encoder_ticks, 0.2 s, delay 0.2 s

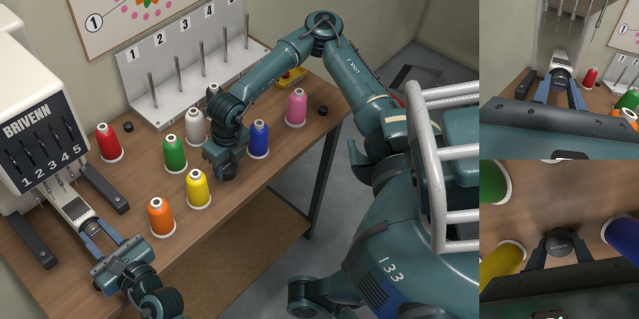R joints 117 67 -118 118 -83 82 -89, 392 -299 19, 1 0 -100, -69 -73 -1, 46. L joints 60 20 -63 86 15 -18 45, 639 -64 125, 72 -70 0, -70 -72 1, 31. Torso joints 254. Base. Camera 344 351 901, 2 -61 -79, -100 -2 0
3380,2811,702,3393,1107,2982,1040,46,2732,2272,1334,3031,2214,1848,2556,31,254,0,0,2048

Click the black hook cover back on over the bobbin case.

3378,2810,701,3391,1106,2980,1039,33,2733,2270,1333,3026,2214,1851,2556,44,254,0,0,2048
